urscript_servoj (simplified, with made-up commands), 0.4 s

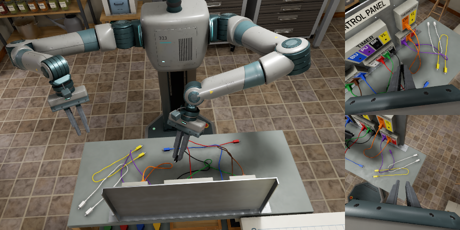R joints 103 73 -82 122 95 -89 30, 527 -383 226, 29 11 -95, 34 -94 0, 22. L joints 109 21 -108 113 75 -58 65, 617 -27 147, 40 -27 -88, -55 -83 0, 11. Torso joints 686. Base. Camera 1130 -25 1002, -64 -1 -77, 4 100 -5
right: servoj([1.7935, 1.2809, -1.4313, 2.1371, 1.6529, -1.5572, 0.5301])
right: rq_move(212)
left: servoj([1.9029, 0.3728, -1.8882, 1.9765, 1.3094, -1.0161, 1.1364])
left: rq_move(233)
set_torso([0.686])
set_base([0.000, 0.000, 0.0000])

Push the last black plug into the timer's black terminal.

left: servoj([1.9418, 0.2853, -1.8950, 1.8802, 1.3133, -1.1628, 1.4565])
left: rq_move(255)
set_base([0.000, 0.000, 0.0001])
